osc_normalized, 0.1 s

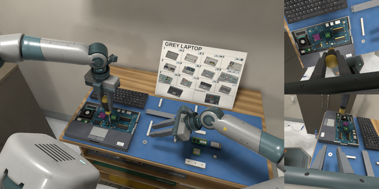R 467 -183 940, 15 78 -61, 98 -19 -1, 32. L 538 26 1003, 0 0 -100, -28 -96 0, 29. Base. Camera -56 -180 1696, 69 6 -72, 8 -100 0

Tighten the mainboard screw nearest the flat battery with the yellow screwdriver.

[0.000, 0.000, 0.000, 0.000, 0.000, 0.000, 0.50, -0.003, -0.005, 0.000, 0.001, 0.000, 0.324, 0.69, 0.000, 0.000, 0.000]
